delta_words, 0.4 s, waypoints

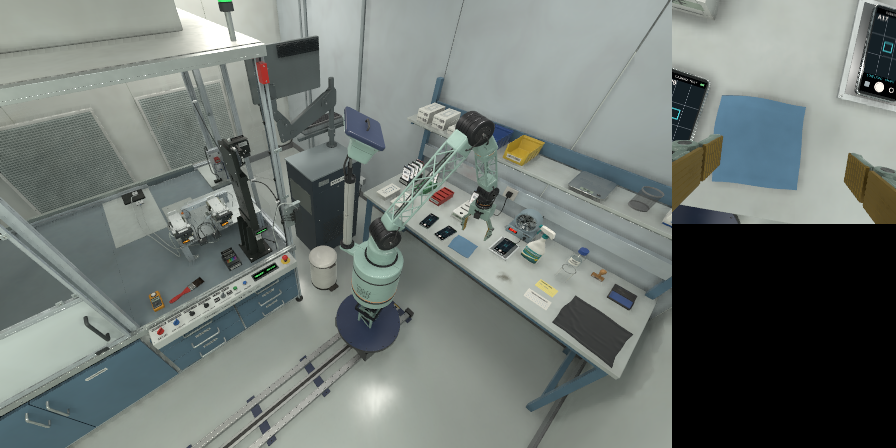R 889 1294 1234, 14 99 1, 68 -9 -72, 132. Base. Camera 1450, 0 70 71, 100 0 0

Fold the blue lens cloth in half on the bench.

R left 26 down 10 away 13 ccw 1 tipleft 8 open 3 B500500500
